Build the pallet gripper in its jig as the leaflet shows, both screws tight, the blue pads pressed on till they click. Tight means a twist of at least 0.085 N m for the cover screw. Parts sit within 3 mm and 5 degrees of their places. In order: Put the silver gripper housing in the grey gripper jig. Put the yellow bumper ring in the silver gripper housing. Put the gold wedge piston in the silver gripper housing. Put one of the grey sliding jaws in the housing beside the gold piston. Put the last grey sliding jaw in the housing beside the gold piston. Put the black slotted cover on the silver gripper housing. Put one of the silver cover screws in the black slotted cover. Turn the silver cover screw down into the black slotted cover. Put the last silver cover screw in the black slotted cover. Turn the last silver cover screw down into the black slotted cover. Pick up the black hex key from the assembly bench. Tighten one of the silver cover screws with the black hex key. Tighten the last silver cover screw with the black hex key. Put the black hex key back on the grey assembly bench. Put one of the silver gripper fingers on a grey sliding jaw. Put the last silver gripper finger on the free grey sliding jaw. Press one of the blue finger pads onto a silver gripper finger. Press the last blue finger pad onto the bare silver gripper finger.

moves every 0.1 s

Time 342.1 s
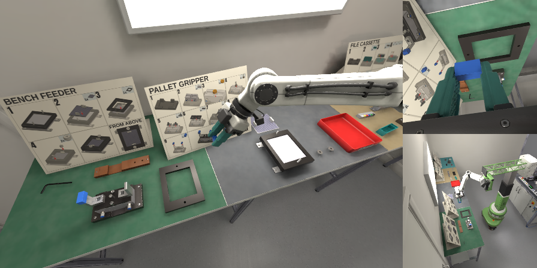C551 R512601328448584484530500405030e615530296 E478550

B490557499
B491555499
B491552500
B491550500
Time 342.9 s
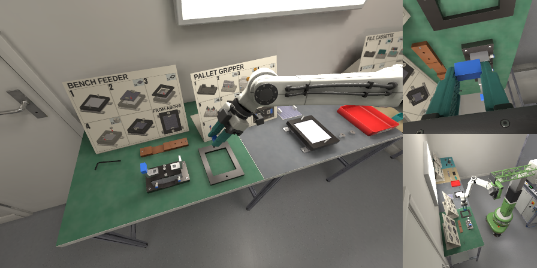C551 R513601328448584484530500405030e615530296 E478550

B495530500
B496524499
B497519500
B498514500
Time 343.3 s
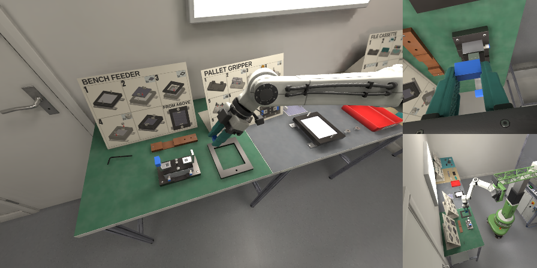C551 R512601328448584484530500405030e615530296 E478550

B498508500
hold
hold
hold
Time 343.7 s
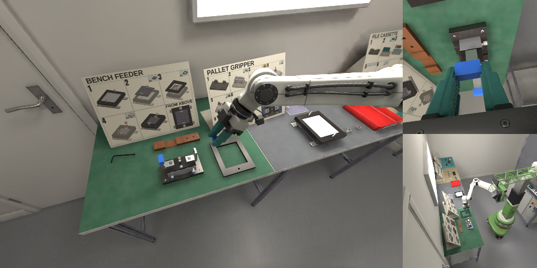C551 R513601328448584484530500405030e615530296 E478550

hold
hold
R499500499
R491500497
R482501494
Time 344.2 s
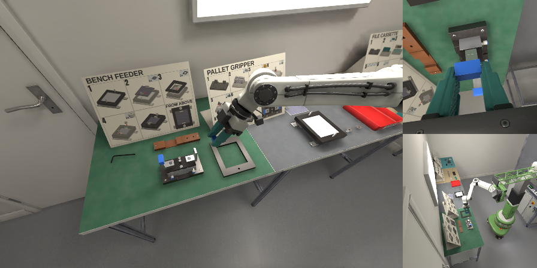C551 R511601328448584484530500405030e614530297 E478550

R474502492
R471502491e481500513
R473503492
R479504493
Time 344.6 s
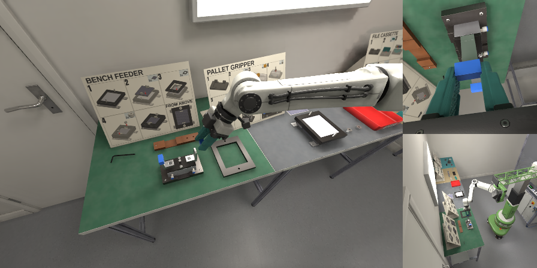C551 R500602324449584484530500405030e607531302 E478550

R485505495
R490504497
R495502499
R499500499
